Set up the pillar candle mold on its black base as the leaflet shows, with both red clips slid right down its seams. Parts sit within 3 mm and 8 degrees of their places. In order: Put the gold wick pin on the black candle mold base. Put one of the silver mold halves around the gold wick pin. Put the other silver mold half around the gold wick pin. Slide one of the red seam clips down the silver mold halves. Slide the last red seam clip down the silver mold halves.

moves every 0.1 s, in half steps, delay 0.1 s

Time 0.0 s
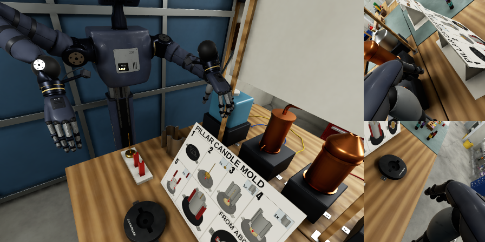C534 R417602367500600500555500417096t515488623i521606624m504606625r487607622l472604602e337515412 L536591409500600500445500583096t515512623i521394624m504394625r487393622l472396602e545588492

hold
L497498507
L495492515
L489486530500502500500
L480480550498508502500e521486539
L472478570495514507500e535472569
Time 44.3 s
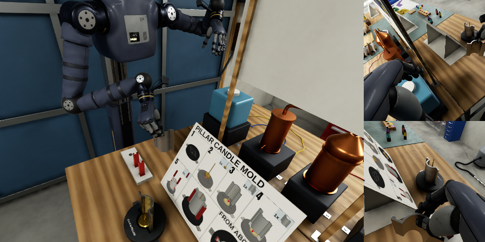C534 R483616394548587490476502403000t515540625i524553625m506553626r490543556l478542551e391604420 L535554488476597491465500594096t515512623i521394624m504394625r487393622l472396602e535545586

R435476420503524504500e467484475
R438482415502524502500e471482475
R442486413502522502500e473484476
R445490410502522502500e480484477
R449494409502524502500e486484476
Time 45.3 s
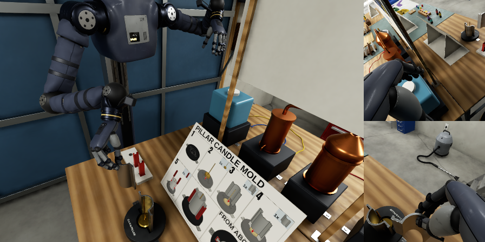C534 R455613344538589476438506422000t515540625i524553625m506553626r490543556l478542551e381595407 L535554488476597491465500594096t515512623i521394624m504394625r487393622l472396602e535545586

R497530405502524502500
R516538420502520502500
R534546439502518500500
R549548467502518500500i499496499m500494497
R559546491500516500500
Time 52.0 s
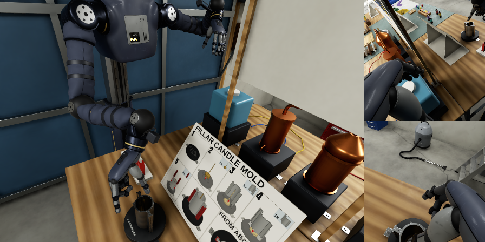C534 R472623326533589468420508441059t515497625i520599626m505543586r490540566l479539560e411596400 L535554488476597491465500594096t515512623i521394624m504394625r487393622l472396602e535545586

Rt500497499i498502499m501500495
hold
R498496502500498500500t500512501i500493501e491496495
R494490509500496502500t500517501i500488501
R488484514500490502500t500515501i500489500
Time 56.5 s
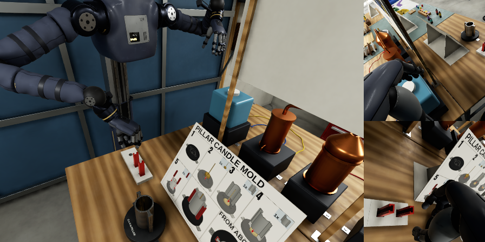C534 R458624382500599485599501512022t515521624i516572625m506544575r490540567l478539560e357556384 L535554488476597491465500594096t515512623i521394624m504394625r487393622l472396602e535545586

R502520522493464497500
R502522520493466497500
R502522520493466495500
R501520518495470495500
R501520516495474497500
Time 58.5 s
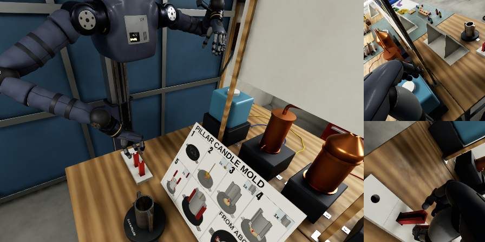C534 R459644391514597479582500557019t515523624i515571625m506544574r490540566l478539560e362565385 L535554488476597491465500594096t515512623i521394624m504394625r487393622l472396602e535545586

R500502500t500506499i500494499m500500497r500501498l501501498
Rt500501500i500499500m500500501r500500501l501500500
Rt500505499i500496499m500500499r500500499l501500499
Rt500502501i500498501m500500502r500500501l500500501
Rl500500501
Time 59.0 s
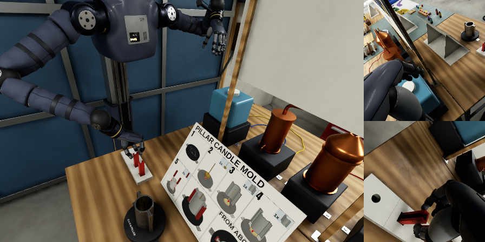C534 R459644391515597479583500557012t515528624i515567625m506544573r490540565l479539558e362565386 L535554488476597491465500594096t515512623i521394624m504394625r487393622l472396602e535545586

Rt500502501
Rt500504500i500496500
Rt500505500i500495500
Rt500505500i500495500
Rt500503499i500497499
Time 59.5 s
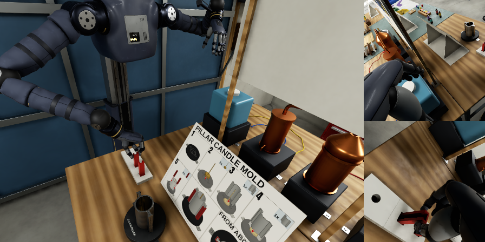C534 R459644391515597479583500556008t515531625i515564626m506544574r490540566l479539559e362565386 L535554488476597491465500594096t515512623i521394624m504394625r487393622l472396602e535545586

Rt501507497i501493497m500500497r500500498l500500498
Rt501508497i501492497r500500497l501500497
Rt501510498i501491498m500500497
Rm500500497r500500497l501501497
R500496500m500500497r500500497
R500490500m500500497l500500498
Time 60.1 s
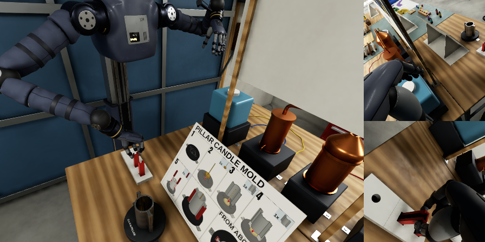C534 R459644391514597479583500556007t515532625i515563626m507544570r490540562l479540556e362565385 L535554488476597491465500594096t515512623i521394624m504394625r487393622l472396602e535545586

R500484500m500500497r500500497l500500498
R500474500
R500466500t500508497m500500497r500501497l500501498
R500466500
R502470502m500500497l500501498
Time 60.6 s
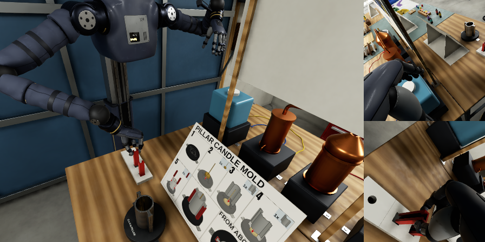C534 R459638391514597478583500556007t515532624i515563626m507544566r490541558l479540553e360560384 L535554488476597491465500594096t515512623i521394624m504394625r487393622l472396602e535545586

R502478500m500501498r499501498
R500484500
hold
R500498500m500500499r500502499l500501500
hold
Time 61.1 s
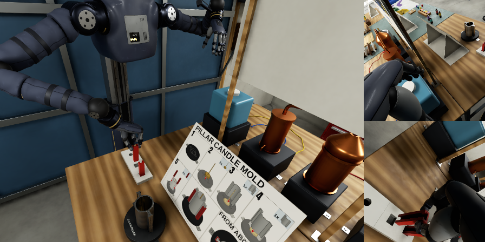C534 R459633391515597478583500556007t515532624i515563626m507545563r490542556l478541551e360558383 L535554488476597491465500594096t515512623i521394624m504394625r487393622l472396602e535545586

hold
R500488498
R499474494
R501456482
R506440464
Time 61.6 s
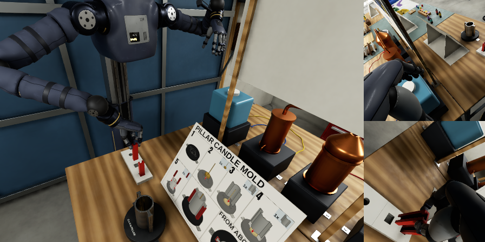C534 R459628389514597478583500556007t515532624i515563626m507545563r490543556l478542551e359554381 L535554488476597491465500594096t515512623i521394624m504394625r487393622l472396602e535545586

R514434443502500500500
R523436425
R532442415502500498500
R539452412
R545462409
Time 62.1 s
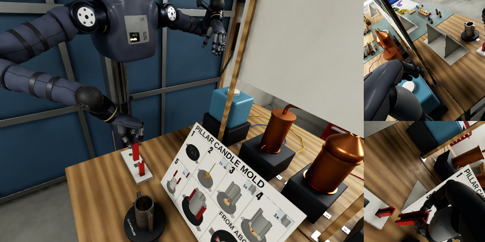C534 R465613372516597480583499556007t515532624i515563626m507545563r490543556l478542551e362550378 L535554488476597491465500594096t515512623i521394624m504394625r487393622l472396602e535545586

R549470408
R551476408500500500500
R550482406502500498500
R546488403
R541496401
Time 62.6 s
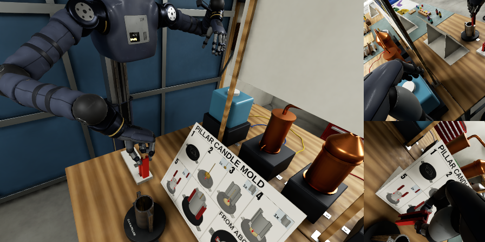C534 R478606346517597481582497557007t515532624i515563626m507545563r490543556l478542551e380561374 L535554488476597491465500594096t515512623i521394624m504394625r487393622l472396602e535545586

R533504401
R522514407
R510528429
R502536453498502500500
R497534474
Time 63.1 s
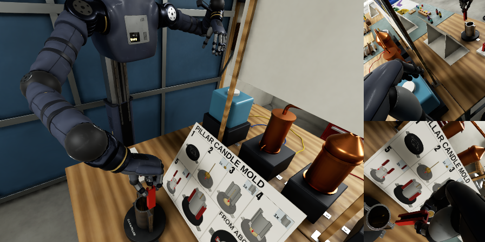C534 R485610323517597482582496557007t515532624i515563626m507545563r490543556l478542551e402562370 L535554487476597491465500594096t515512623i521394624m504394625r487393622l472396602e535545586

R496524491
R498512498
hold
hold
R500502498500500498500
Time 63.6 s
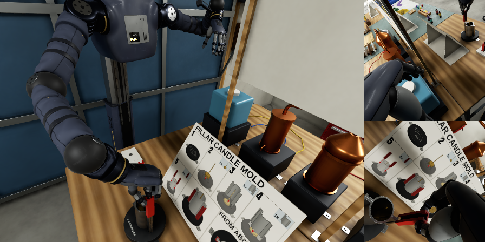C534 R485614321517597481583497556007t515532624i515563626m507545563r490543556l478542551e406563371 L535554488476597491465500594096t515512623i521394624m504394625r487393622l472396602e535545586

R498504498
R498504500500500498500
R500504502
R500504502
R500506500
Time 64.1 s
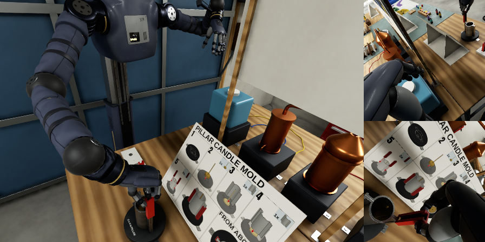C534 R485615321518596481583496556007t515532624i515563626m507545563r490543556l478542551e405564371 L535554488476597491465500594096t515512623i521394624m504394625r487393622l472396602e535545586

hold
R498504502
hold
R498502502
R500504500
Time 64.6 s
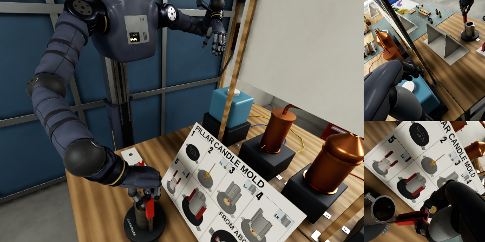C534 R484616321518596481583496556007t515532624i515563626m507545563r490543556l478542551e405564371 L535554488476597491465500594096t515512623i521394624m504394625r487393622l472396602e535545586

R500506500
R502508500
R502510498t502508498
R500506498
hold
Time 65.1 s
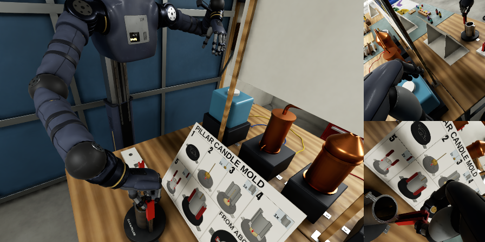C534 R485618321518596481582496556007t515532624i515563626m507545563r490543556l478542551e406565371 L535554488476597491465500594096t515512623i521394624m504394625r487393622l472396602e535545586

hold
R500510500
R500524500
R500538500
R500548500
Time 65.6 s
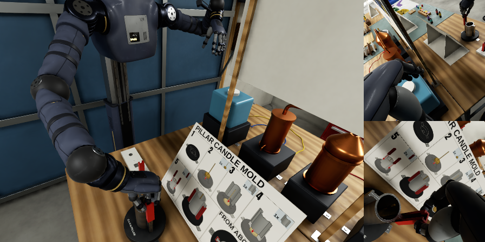C534 R484623321518596481583496556007t516532624i515563626m507545563r490543556l478542551e408566372 L535554488476597491465500594096t515512623i521394624m504394625r487393622l472396602e535545586

R500554502
R500554502
R500550500
R500542500
R500530500t500508498i502490497
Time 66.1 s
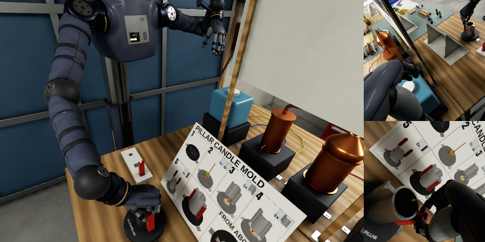C534 R484636321518596481582496556007t516532624i515563626m507545563r490543556l478542551e413569374 L535554488476597491465500594096t515512623i521394624m504394625r487393622l472396602e535545586

R500520500
R500514500
R500510500
hold
hold
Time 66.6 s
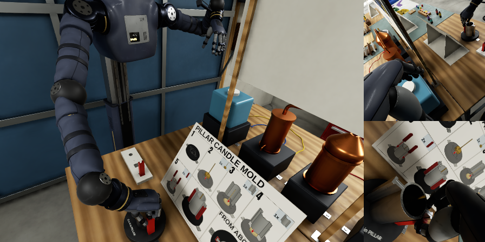C534 R485640321518596481583496556007t515531624i516563625m507545563r490543556l478542551e417570375 L535554488476597491465500594096t515512623i521394624m504394625r487393622l472396602e535545586

hold
Rt501506499i501493498
R498504498t500502500i500498500
Rt500499500i500501500
Rt500498500i500502500
Rt500496500i500503500
Rt500496500i500504500
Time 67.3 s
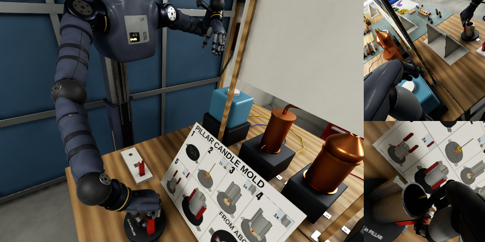C534 R485640321518596481583496556010t515530624i516565626m507545563r490543556l478542551e418570375 L535554488476597491465500594096t515512623i521394624m504394625r487393622l472396602e535545586

Rt500494500i500506500m500499505r500498504l501498503
Rt500495500m500499506r500499503l500499503
Rm499501507r500498507l501498505
Ri499501500m499500506r500499504l500499503
Rm500500505r500500504
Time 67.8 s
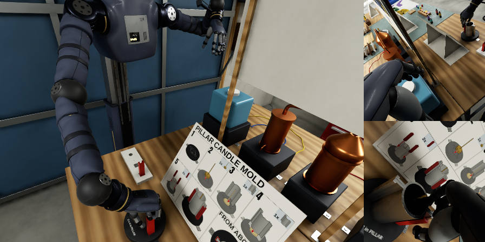C534 R485640321518596481583496556020t515523624i515571626m506544570r490541562l479540556e418570375 L535554488476597491465500594096t515512623i521394624m504394625r487393622l472396602e535545586

Rm500500502r500500502l500500502
Rm500500502r500500502
Rr500500502
Rr500500502l500500502
R500498500m500500501r500499501
R500488500r500499501l501500501
R500476500
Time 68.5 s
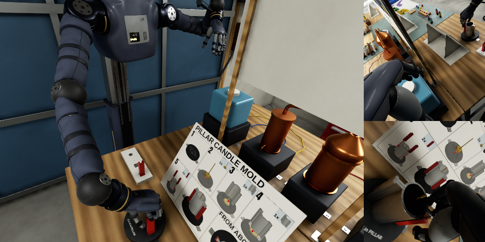C534 R485639321518596481583496556020t515523624i515572626m506543574r490540566l478540559e417570375 L535554488476597491465500594096t515512623i521394624m504394625r487393622l472396602e535545586

R498454502
R496436511t500498500i500501500e445490489
R489432530505500503500e433488490
R481440554512500508500e434490493
R478452569521500515500e448490495
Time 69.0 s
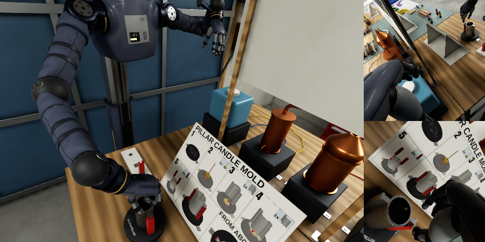C534 R483625325516597483583496556022t514521624i515573626m506544574r490540566l479540559e406568373 L535554488476597491465500594096t515512623i521394624m504394625r487393622l472396602e535545586

R479466577528500519500e469490495
R480480581532500521500e480494500
R480490583532500523500
R479502585532498523500
R478510583532498523500
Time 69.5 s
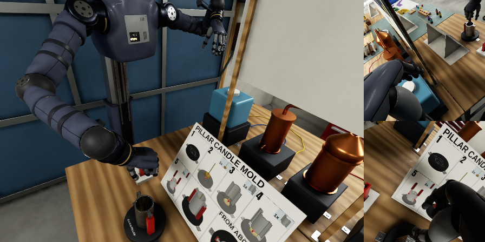C534 R476619351495599511583498555022t514521624i515573626m506544574r490540566l479540559e395567373 L535554488476597491465500594096t515512623i521394624m504394625r487393622l472396602e535545586

R478520581530500523500
R480528581530500523500
R483536574530500521500
R485544566528500519500
R489546551523500516500
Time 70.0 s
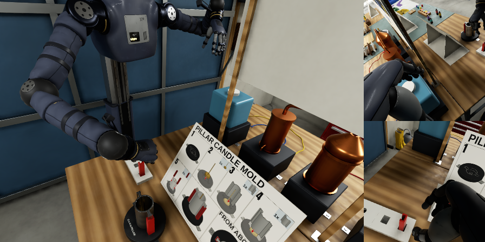C534 R470627372476590537584499555022t514521624i515573626m506544574r490540566l479540559e396572377 L535554488476597491465500594096t515512623i521394624m504394625r487393622l472396602e535545586

R492542536519500513500
R495532519512500508500
R497524509
hold
R500504502
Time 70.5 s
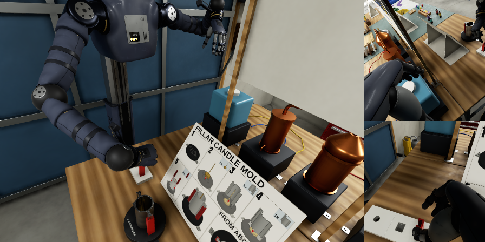C534 R468635378470584546583500555022t514521624i515573626m506544574r490540566l479540559e399576379 L535554488476597491465500594096t515512623i521394624m504394625r487393622l472396602e535545586

R500500500
hold
R500500500
R500508500
R498518498
R498528498
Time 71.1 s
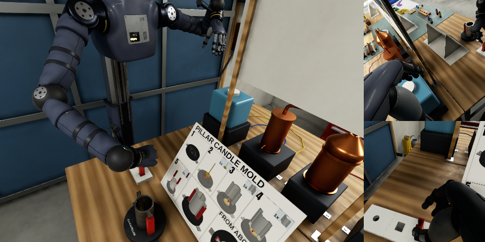C534 R468637378470584546583500555022t514521624i515573626m506544574r490540566l479540559e400577380 L535554488476597491465500594096t515512623i521394624m504394625r487393622l472396602e535545586

R500534500500498500500
R500532500
R500524500t500502500i500497500
R500516500t501506499i501493499m500500499r500500499
R500512500t500501500i500498500m500500501r499500500
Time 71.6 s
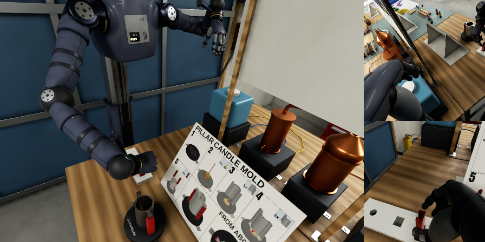C534 R468644378470584546583500556019t515523624i515570626m506544574r490540566l479540559e403579381 L535554488476597491465500594096t515512623i521394624m504394625r487393622l472396602e535545586

Rt500501500m500500501r500500501
Rm500500501r500500501
Rt500503500i500495500
R500500500t500505500i500494500
Rt500505500i500493500
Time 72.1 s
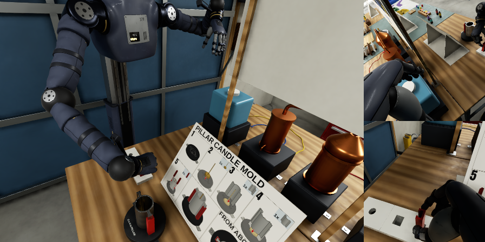C534 R468645378470584545583500556016t515525624i515568626m506543575r490540566l479540559e404579381 L535554488476597491465500594096t515512623i521394624m504394625r487393622l472396602e535545586

Rt500504500i500493500
Rt500504500i500493500
Rt500501500i500497499
Rt500504499i501495498m500500499r500500499
Rt501509498i502491497m500500497r500500497l500500498
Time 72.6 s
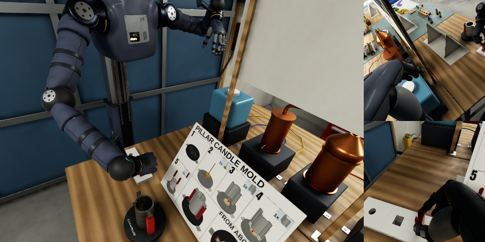C534 R468645378470584545583500556009t515528625i515561626m506544575r490540566l479540559e404579381 L535554488476597491465500594096t515512623i521394624m504394625r487393622l472396602e535545586

Rt501510497
Ri501491497m500500497r500500497l501500497
R500496500m500500497r500500497
R500490500m500500497r500500497l501501498
R500484500t501509498m500500497r500500497l500500498
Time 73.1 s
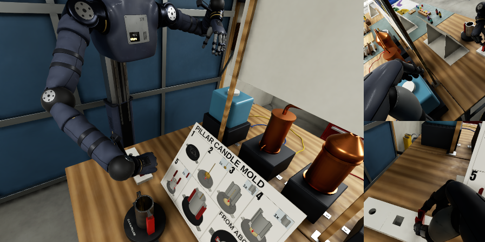C534 R468644378470584545583500556008t515529624i516560625m506544570r490540562l479540556e403579381 L535554488476597491465500594096t515512623i521394624m504394625r487393622l472396602e535545586

R500476500e486488490
R500466500m500500497r500500497l500500498
R500464500
R500470502
R500478500m500500497r500501498l500501498
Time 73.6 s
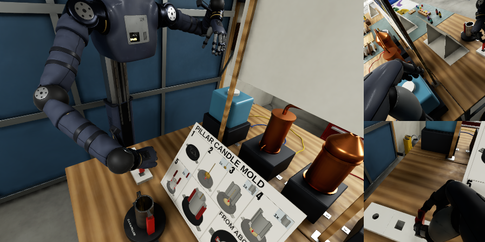C534 R468636378470584545583500556008t515529624i516560625m507544566r490540558l479540553e399576379 L535554488476597491465500594096t515512623i521394624m504394625r487393622l472396602e535545586

R500484500
hold
R500498500m500501498r499501499l500501499
hold
hold
R500488500r500502499
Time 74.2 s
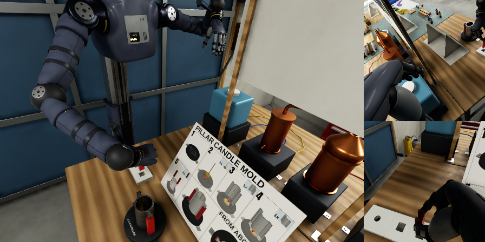C534 R468634378470584545583500556009t515529624i516560625m507545563r490541556l478542551e399575379 L535554488476597491465500594096t515512623i521394624m504394625r487393622l472396602e535545586

R500476500500504500500
R498468498500512500500
R496466499500522502500
R495468497498530502500
R495470497498534500500
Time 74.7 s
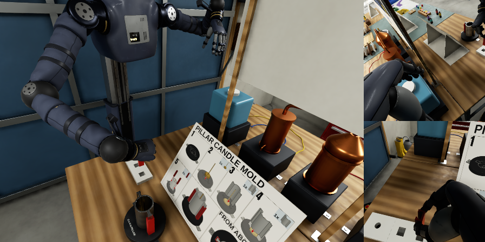C534 R468626378476584549590501543009t515529624i516560625m507545562r490543556l478542551e391573378 L535554488476597491465500594096t515512623i521394624m504394625r487393622l472396602e535545586

R495472497500536500500
R493472497500538500500
R493472495500538502500
R493472495500536502500
R495474495500536500500e449462501
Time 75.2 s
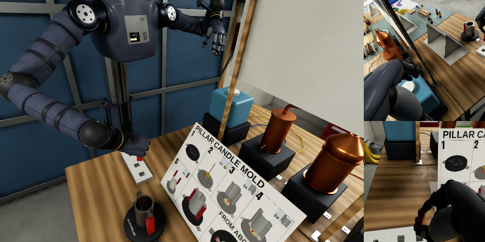C534 R467619377492584553599502512009t515529624i516560625m507545562r490543556l478542551e378568378 L535554488476597491465500594096t515512623i521394624m504394625r487393622l472396602e535545586

R495474495500538500500
R493474493500538502500
R491474494500536502500
R491474494500536500500
R490474492500536500500
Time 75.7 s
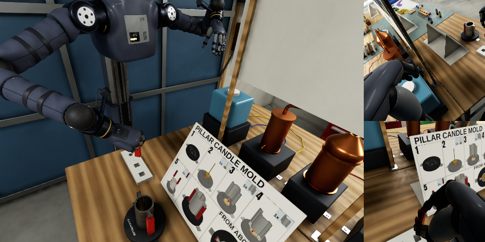C534 R466611375510584553597503477009t515529624i516560625m507545562r490543556l478542551e365556379 L535554488476597491465500594096t515512623i521394624m504394625r487393622l472396602e535545586

R492474489500536502500
R492476489500538502500
R490478488500538502500
R489478486500536502500
R489480486500536502500
